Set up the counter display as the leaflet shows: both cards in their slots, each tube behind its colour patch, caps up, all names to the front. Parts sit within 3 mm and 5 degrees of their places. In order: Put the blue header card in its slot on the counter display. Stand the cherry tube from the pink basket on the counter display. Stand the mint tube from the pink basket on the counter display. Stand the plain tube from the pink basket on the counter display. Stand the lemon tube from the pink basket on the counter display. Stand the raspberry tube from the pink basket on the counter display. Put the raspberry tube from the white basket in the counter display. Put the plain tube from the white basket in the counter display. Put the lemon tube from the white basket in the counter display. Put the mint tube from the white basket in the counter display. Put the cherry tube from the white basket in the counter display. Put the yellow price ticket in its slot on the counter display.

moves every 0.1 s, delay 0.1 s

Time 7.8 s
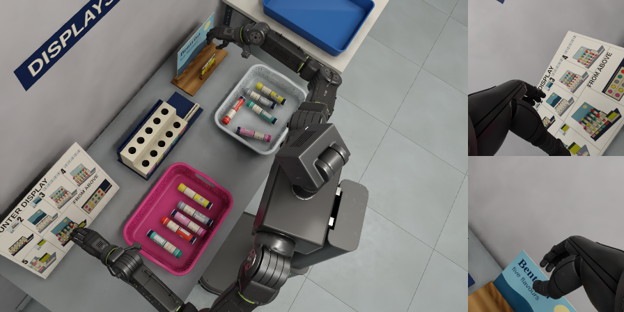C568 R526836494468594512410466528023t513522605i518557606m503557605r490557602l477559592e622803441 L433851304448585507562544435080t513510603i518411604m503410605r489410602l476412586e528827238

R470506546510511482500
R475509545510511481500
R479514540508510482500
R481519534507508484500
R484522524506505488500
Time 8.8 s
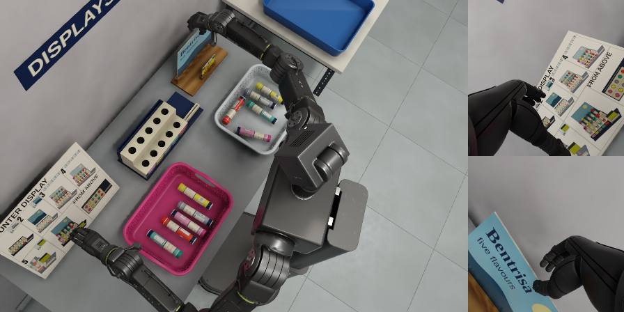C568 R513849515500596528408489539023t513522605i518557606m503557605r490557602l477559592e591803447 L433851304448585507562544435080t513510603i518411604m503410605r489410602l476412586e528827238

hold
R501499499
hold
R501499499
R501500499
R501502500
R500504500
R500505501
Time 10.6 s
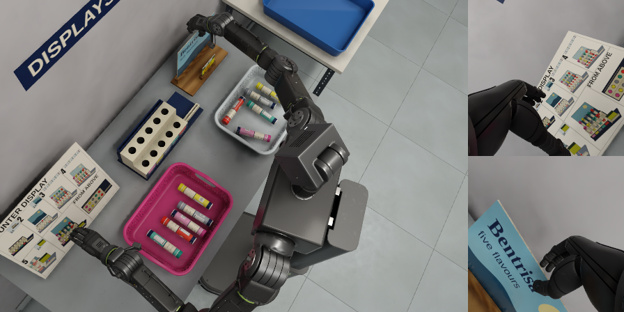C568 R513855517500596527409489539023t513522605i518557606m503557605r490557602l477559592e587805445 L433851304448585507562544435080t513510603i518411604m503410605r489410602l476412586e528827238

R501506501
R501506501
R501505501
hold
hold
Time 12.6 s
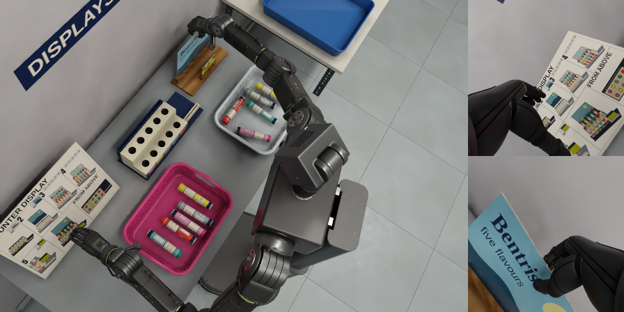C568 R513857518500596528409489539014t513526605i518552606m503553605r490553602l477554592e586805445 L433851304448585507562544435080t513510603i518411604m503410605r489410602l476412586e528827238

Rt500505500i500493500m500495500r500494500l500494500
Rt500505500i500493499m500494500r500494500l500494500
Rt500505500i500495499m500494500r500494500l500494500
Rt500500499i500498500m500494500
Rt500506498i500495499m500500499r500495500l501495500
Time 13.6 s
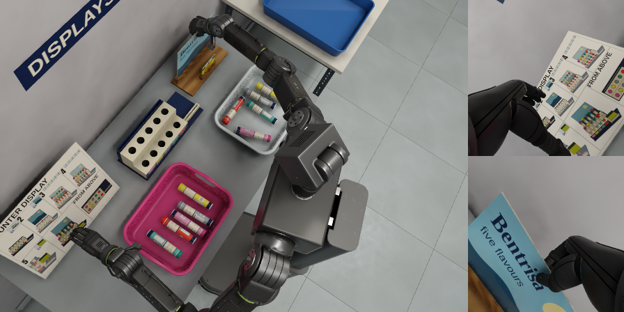C568 R513858518500596528409489539000t513533604i518544606m503544604r489541603l477541592e586805445 L433851304448585507562544435080t513510603i518411604m503410605r489410602l476412586e528827238

R501475499m500497499
R501461498i499488495
R499451495
R495445486
R487447474
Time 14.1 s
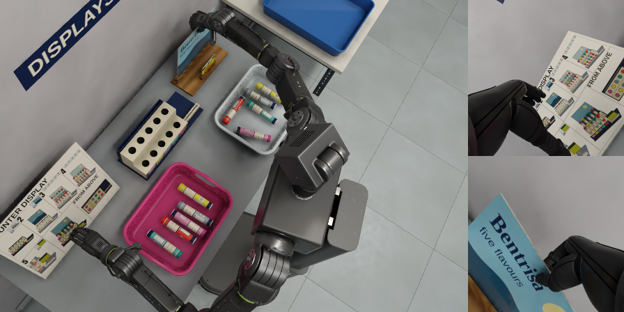C568 R513846517500596528409489539000t514532604i520543606m503543604r490540603l477540592e590801447 L433851304448585507562544435080t513510603i518411604m503410605r489410602l476412586e528827238

R479456458
R473467445499500501500
R468475437
R466479434
R465482433498500501500
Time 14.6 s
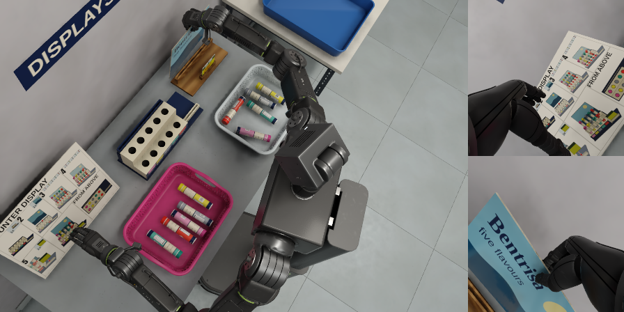C568 R504831500500596528409489539000t514532605i520543606m503543604r490540603l477540592e592800448 L433851304448585507562544435080t513510603i518411604m503410605r489410602l476412586e528827238

R465483432
R465484432498499501500
R465483432
R465484432499500501500e469504494
R465484432499500501500e468495497
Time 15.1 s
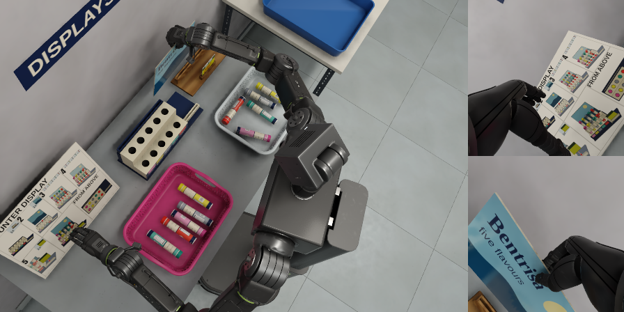C568 R490825475499597526409489539000t514532605i520543606m503542604r490540603l477540592e583804445 L433851304448585507562544435080t513510603i518411604m503410605r489410602l476412586e528827238

R466485432499500501500e466486499
R466486432498500501500e463483498
R466487433e460481496
R466489433498500501500e458477495
R466490434e456470494
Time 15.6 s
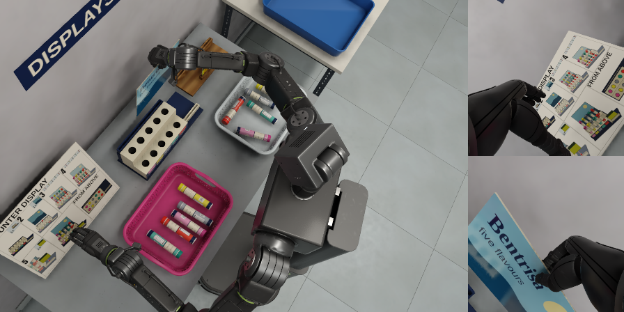C568 R477820449498597524409488540000t514532605i520543606m503542604r490540603l477540592e569798444 L433851304448585507562544435080t513510603i518411604m503410605r489410602l476412586e528827238

R468494438e458467493
R473499445499500501500e461472490
R478507456e469481489
R486515469e479489491
R492519482e488492495
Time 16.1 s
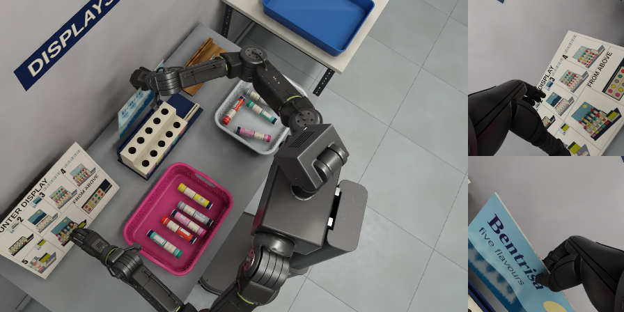C568 R465820427497597524409488540000t514532605i520543606m503542604r490540603l477540592e555789441 L433851304448585507562544435080t513510603i518411604m503410605r489410602l476412586e528827238

R497515492
Ri497488495m501498499
hold
hold
Ri495488494m500499499
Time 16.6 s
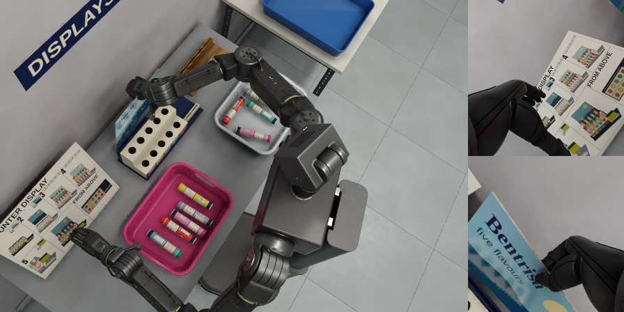C568 R464825423497597523409488540000t514531605i522542605m504542604r490541603l477540592e554787440 L433851304448585507562544435080t513510603i518411604m503410605r489410602l476412586e528827238

hold
Ri496489495
Ri501491497
Ri503492497
R502499501i502490496r500499499
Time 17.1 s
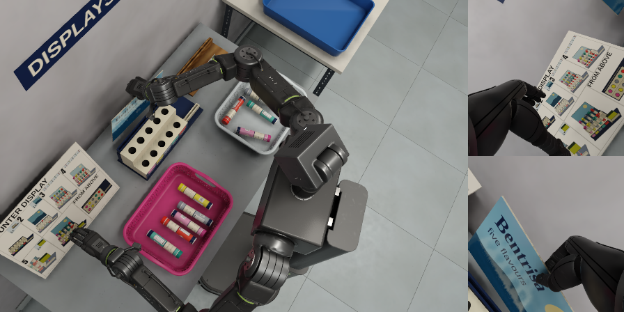C568 R464825423497597523409488540000t513532604i516544606m504543604r490539602l477540592e554787440 L433851304448585507562544435080t513510603i518411604m503410605r489410602l476412586e528827238

Ri499488495
hold
Ri499491497
hold
hold
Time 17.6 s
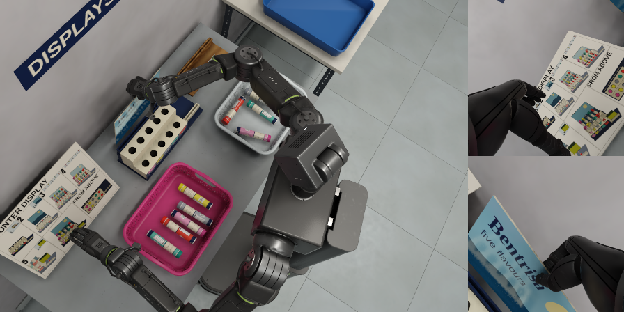C568 R464825424497597523409488540000t513532605i517543606m504543604r489540602l477540592e554787440 L433851304448585507562544435080t513510603i518411604m503410605r489410602l476412586e528827238

R501499500497501498500e498494500
R500499501493502496500e495488500
R499498502490503494500e492483499
R499498502489504494500e493484499
R499498502492503495500
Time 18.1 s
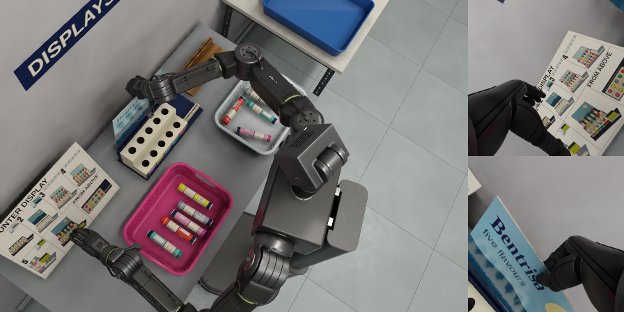C568 R464825424502599516409495542000t513532605i516543606m504543604r489540602l477540592e553783440 L433851304448585507562544435080t513510603i518411604m503410605r489410602l476412586e528827238

hold
R501498500
hold
hold
hold
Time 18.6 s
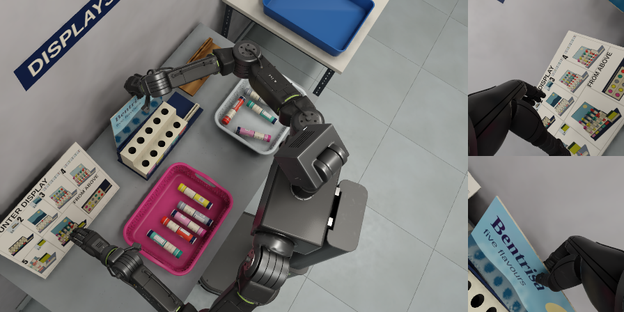C568 R463825424506599511410500544000t513532605i516543606m504543604r489540602l477540592e552782440 L433851304448585507562544435080t513510603i518411604m503410605r489410602l476412586e528827238

R502500500500499501500
R502501500500498501500e502495502
R502503500500497502500e501494502
R502503499500496502500e503493503
R502503499500496502500
R502504499
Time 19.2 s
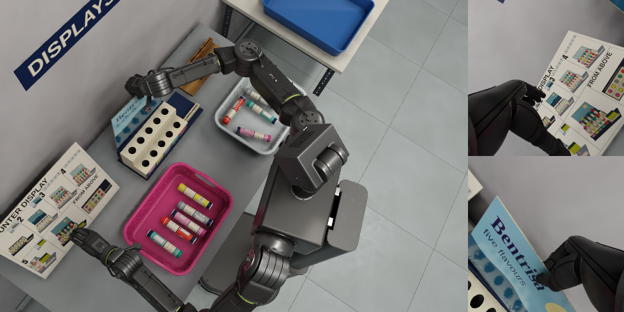C568 R464825424504599511409499541000t513532605i516543606m504543604r489540602l477540592e554780441 L433851304448585507562544435080t513510603i518411604m503410605r489410602l476412586e528827238

R502505500
R501505500t500517493m500499500r500499500
R501504500
R500503500
R500502501
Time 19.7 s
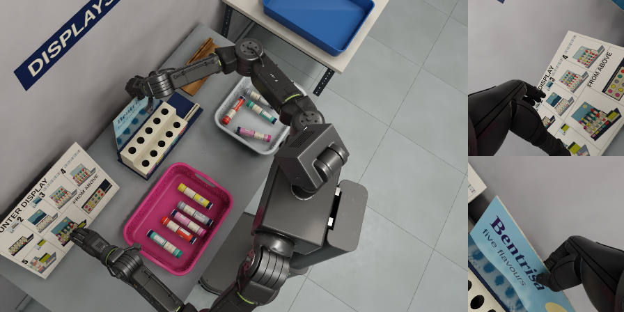C568 R464827424503599511408498540000t512532604i516544606m504543604r489541602l477540592e554781441 L433851304448585507562544435080t513510603i518411604m503410605r489410602l476412586e528827238

R500501501
R500501501
R499501501
R499502501i500489495m500498499r501497499
R499502501
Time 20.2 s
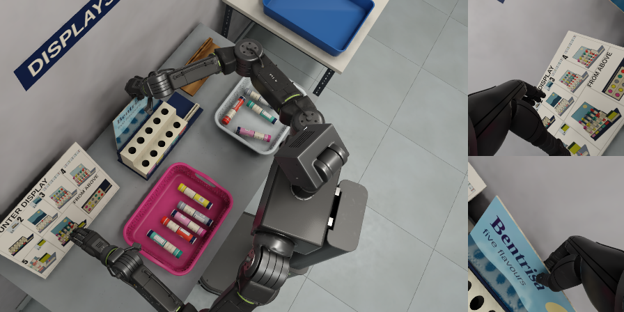C568 R463828425503599511408498540000t512533604i516544606m504543604r489541603l477540592e554781441 L433851304448585507562544435080t513510603i518411604m503410605r489410602l476412586e528827238

R501502501
R503502502
R505502503
R507502504
R507502504
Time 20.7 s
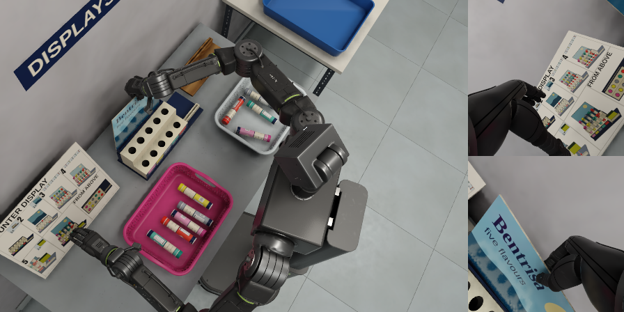C568 R463830425503599511408498540000t512533604i516544606m504543604r489540603l477540592e554782442 L433851304448585507562544435080t513510603i518411604m503410605r489410602l476412586e528827238

R505502504
R504503503
R503504503
R503505502501500499500
R501505500
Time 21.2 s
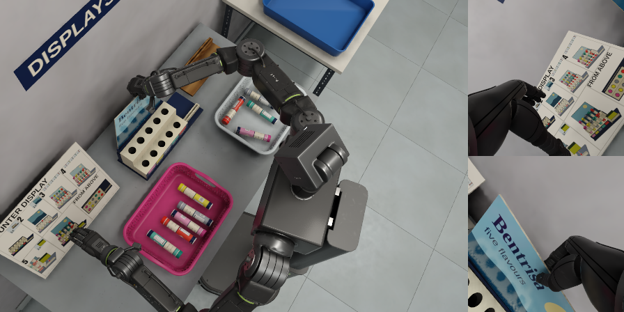C568 R465831427503599511408498540000t512533604i516544606m504543604r489540603l477540592e556782442 L433851304448585507562544435080t513510603i518411604m503410605r489410602l476412586e528827238

R500505498502500499500
R499505496
R498505495502500499500
R498505494502500499500
R498505495502500499500
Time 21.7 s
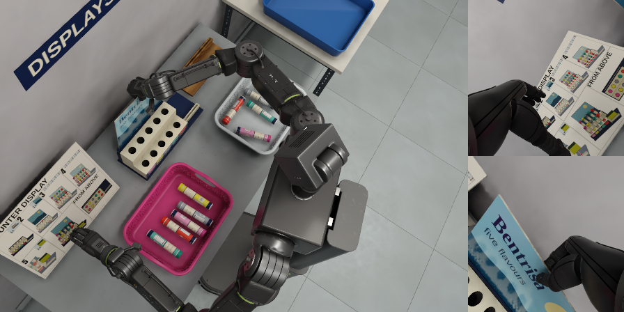C568 R464833426504599513408498539000t512533604i516544606m504543604r489540603l477540592e554783441 L433851304448585507562544435080t513510603i518411604m503410605r489410602l476412586e528827238

R498506495502500499500
R498506495502500499500
R498506495
R499505495502500499500
R500505496
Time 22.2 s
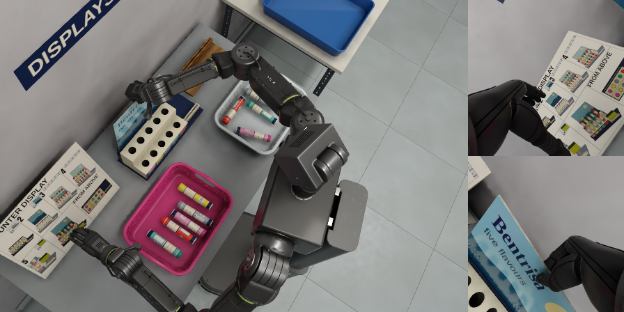C568 R463836424505599516408499539000t512533604i516544606m504543604r489540603l477540592e552784439 L433851304448585507562544435080t513510603i518411604m503410605r489410602l476412586e528827238

R500505497e495499497
R501504499
R501503500
hold
hold
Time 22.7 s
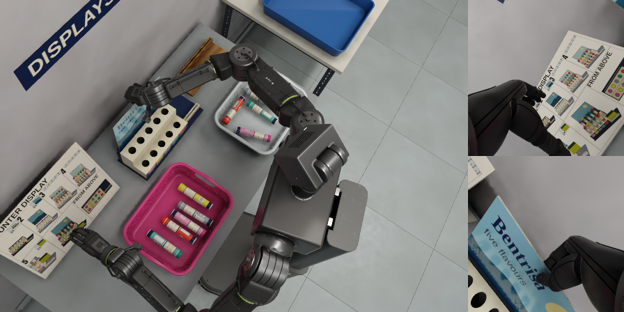C568 R463838424506598517408499539000t512533604i516544606m504543604r489540603l477540592e551784439 L433851304448585507562544435080t513510603i518411604m503410605r489410602l476412586e528827238

Rt500515494i501489496
Rt500507497i501495498m500499499r500499499
Rt500499500i499500500m500501500r500501500
R501501500i499501500l500501500
Rt500499500i499502500m500502500r500502500l500502500
Rt500498500i499502499m500503500r500503500l500503500
Rt500497499i499503499m500504500r500504500l500504500
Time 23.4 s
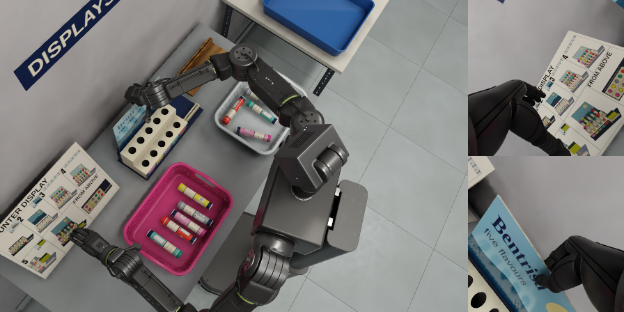C568 R463838424506598517408499539002t513530604i516546606m504545604r489542603l477541592e551784439 L433851304448585507562544435080t513510603i518411604m503410605r489410602l476412586e528827238

Rt500492500i500510500m500509501r500513500l499513501
Ri501510500m500509501r500510500l499516500
Ri502507500m500507501r500508499
Rr500505500l501505499
Rm500502500l501502499
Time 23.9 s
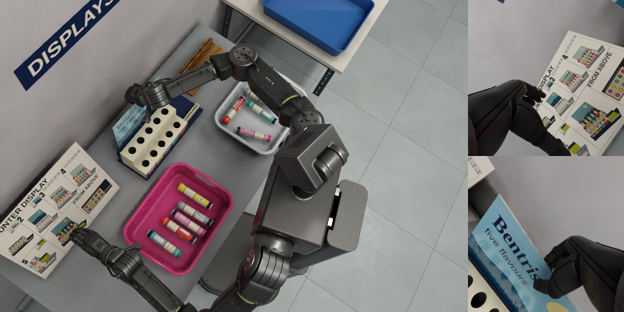C568 R463838424506598517408499539021t512523604i517556605m504555605r489554602l476557592e551784439 L433851304448585507562544435080t513510603i518411604m503410605r489410602l476412586e528827238

Rr500502500l500501500
hold
hold
R501490500
R502480500
R503466498e500483503
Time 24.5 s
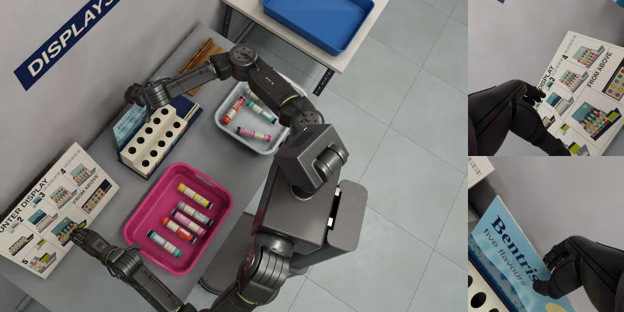C568 R463836424506598517408499539022t513522604i517557605m503557605r489557602l477559592e551783439 L433851304448585507562544435080t513510603i518411604m503410605r489410602l476412586e528827238

R506458496e501471505
R515457490e504465507
R525463484e508463509
R530473481e511468508
R529481482e510473506 Le499499502
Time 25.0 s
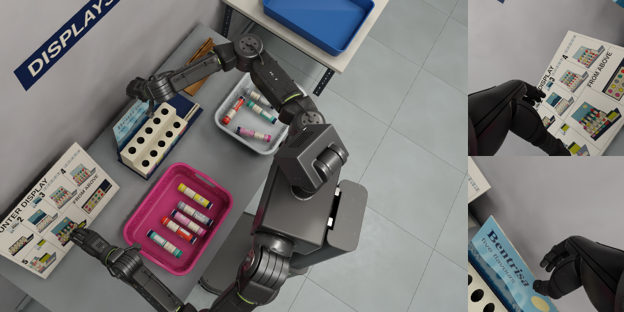C568 R468822420505598517408498539022t513522604i517557605m503557605r489557602l477559592e553772442 L433851304448585508562544435080t513510603i518411604m503410605r489410602l476412586e528827238

R521489488e507481504
hold
R506499497
hold
hold
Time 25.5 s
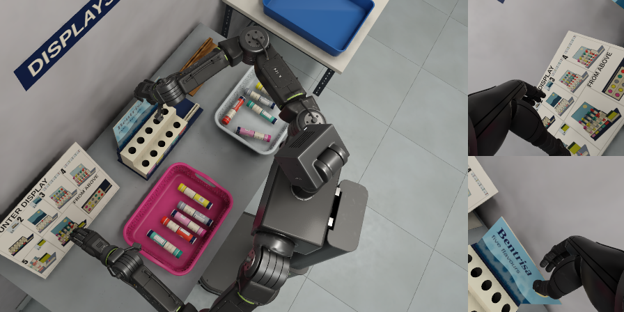C568 R473819417506598517408499539022t513522604i517557605m503557605r489557602l477559592e555767443 L433851304448585507562544435080t513510603i518411604m503410605r489410602l476412586e528827238

hold
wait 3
Li501500500r500507501l500501501
Lm501500500r500532497l501517506
Li502500500m502500500r501553476l505544499
Lr502544458l506552476
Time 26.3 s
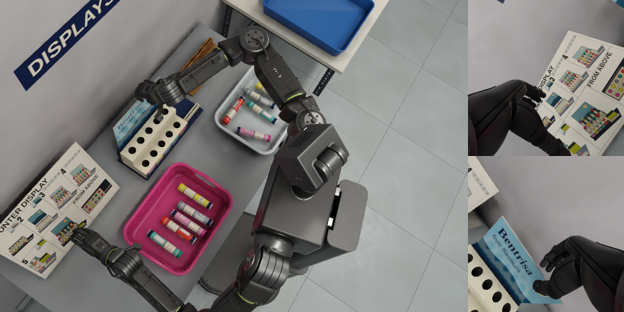C568 R473819417506598517408499539022t513522604i517557605m503557605r489557602l477559592e555767443 L433851304448585507562544435080t513510603i519411604m504410605r490433602l477424591e528827238

Lr501521462l504533460
Ll501509469
Ll500499486
Lr500500498
Rt500499500i500502500 Lr500500497l500500498
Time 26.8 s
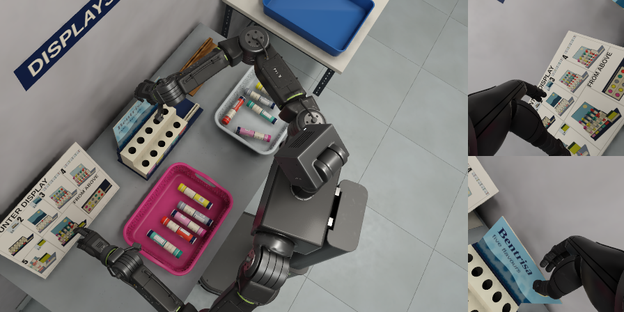C568 R473819417506598517408499539022t513522604i517557605m503557605r489557602l477559592e555767443 L433851304448585507562544435080t513511603i520411604m505410605r491467559l482467552e528827238

Rt500492501i501510502m500505501r500496498l500499500 Lr500499497
Rt500481501i502520502m500516502r501483487l503489496 Lr500500498
Rt500473499i502527499m501526501r502478472l506477483
Rt500476498m502526499r502483462l505476468
Ri501512497r501493472l504488467
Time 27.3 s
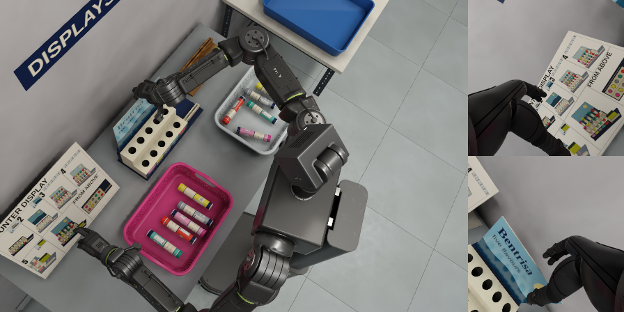C568 R473819417506598517408499539075t512496605i519584606m504582607r491534573l483535574e555767443 L433851304448585507562544435080t513511603i520411604m505410605r491467556l482467550e528827238

Rr500500484l500498478
Rl500501490
Rr500501497
hold
Rr500500499l500500499
R500498498t500505501i500491501m500495500l500500499 L506501501499502499500t500495501i500508501m500506500
R497497496499498501500t500510501i500485501m500489500e497496498 L514504502499507498500t500489501i500514501m500511500
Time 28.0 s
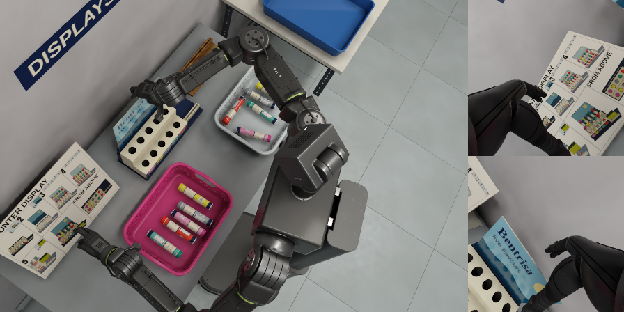C568 R473819417506598517408499539081t512490603i520589604m505589605r492534556l482533551e555767443 L433851304448585507562544435080t513510603i520412604m505411605r491467556l482467550e528827238

R495495493499496503500t500512501i500486501m500488500e497495498 L525508504498513497500t500489501i500513500m500512500
R493494491499494504500t500511500i500495500m500489500e496492497 L534512505497519496500t500488500i500511500m500512500
R491493490499493504500t500504500i500497500m500495500e496493497 L541514506497523494500t500488500i500512500m500512500
R490493489498493505500t500501500i500501500m500500499e496494497 L544516506497526493500t500488500i500510500m500512500
R488493488498492505500t500507500i500496500m500497500r500500499l500500499e497498498 L546517506497527493500t500494500i500505500m500505500
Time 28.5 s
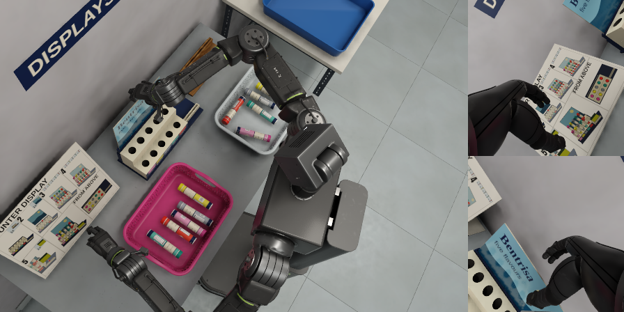C568 R470818414502599516406496534057t513504605i520573605m505574605r492534556l482533550e554764442 L443855306454588514550539422048t513492605i520433605m505430605r491467556l482467550e527818228

R487492487498491506500t500502500i500499500m500498500r500501500e495501497 L546518506497527493500t500496500i500503500m500505500
R487492486498490506500t500507500i500496500m500496500r500500499e495501497 L547518505497526492500t500497500e487468486
R486492485498490506500t500498500i500501500m500500501r500500501e495504498 L547518505496526492500t499500500i500501500m500501500e490477492
R486491485498490506500t500498500m500501500l500500501e496506498 L547518506496526492500t500493499i500504499m500503499r500500499l501500499
R486491485498490507500e496506498 L547517508497527493500t500498500i501500500m500501500l501500500
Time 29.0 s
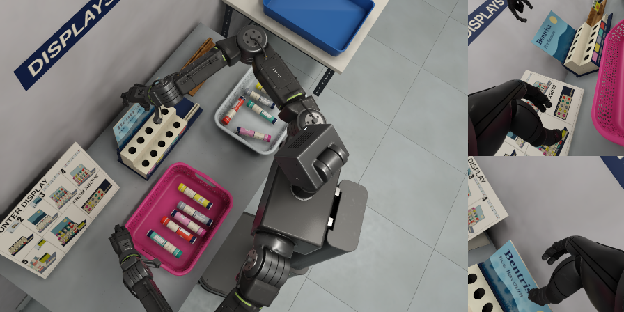C568 R465815409493599513403490522051t513508605i520571606m505572606r492534555l482533550e553765441 L461862309469592523523531408037t512486605i520438605m505436605r491467556l482467550e523806222

R486491485497490507500 L548518509497528493500t501494499i500502499m500503499l500500499
R486492485497490507500 L548517510497528493500t500501500i500498500m500499500l500501500
R486492485497490507500 L548519510497528493500m500499500
R486492486498490506500 L548520510497527493500i500498501r500500501
R487492486498490506500 L547521510497527493500
